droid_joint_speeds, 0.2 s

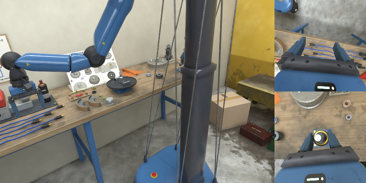R joints 59 2 93 32 -79 114, 395 -521 124, 57 5 -82, 9 -100 0, 49. L joints 72 27 76 0 -103 -72, 242 703 181, 0 0 -100, 0 100 0, 94. Torso joints 815. Base. Camera -630 731 569, 74 -52 -43, -61 -79 -8

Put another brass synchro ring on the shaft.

[0.00, 0.00, 0.00, 0.00, 0.00, 0.00, 0.30, 0.00, 0.00, 0.00, 0.00, 0.00, 0.00, 0.00, 0.000, 0.000, 0.000, 0.00]
